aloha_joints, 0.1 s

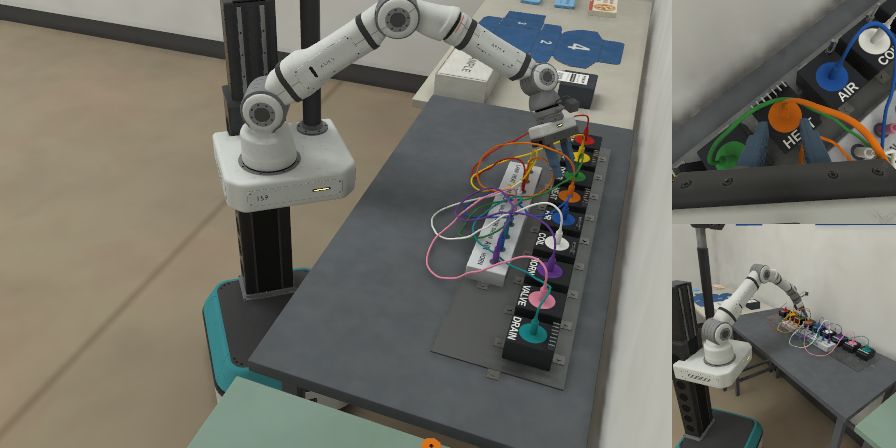R joints -69 47 73 -41 45 79, 416 653 112, 56 16 -81, 28 -96 0, 35. Torso joints 479. Base. Camera 1651 -252 994, -78 21 -59, 26 96 0
[-1.212, 0.821, 1.266, -0.717, 0.791, 1.379, 0.32, 0.479, 0.000, 0.000, 0.000]

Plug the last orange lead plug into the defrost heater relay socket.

[-1.243, 0.719, 1.335, -0.675, 0.840, 1.358, 0.32, 0.479, 0.000, 0.000, 0.000]
